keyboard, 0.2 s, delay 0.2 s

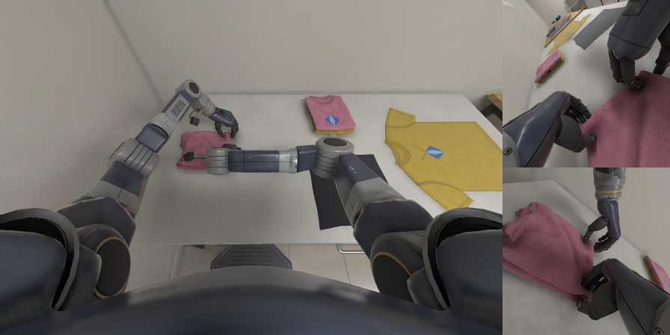R -93 586 354, -1 100 1, 9 -1 100, 23, tips 15 27 124, 21 66 126, 4 64 125, -12 64 122, -28 67 109. L -107 585 505, 0 100 0, -100 0 0, 26, tips 15 -25 125, 21 -66 126, 4 -64 126, -13 -67 121, -27 -67 109. Base. Head 0 60. Camera 1407, 0 87 50, 100 0 0

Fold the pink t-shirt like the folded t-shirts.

R> a1 r1 w1 x13 thumb 0 2 0 index 0 -2 -1 middle 0 -2 0 ring 0 -4 -1 little 0 -2 0 L> a2 f1 s1 x16 thumb 0 -1 1 index 0 1 0 middle 0 3 1 ring 0 3 0 little 0 2 0
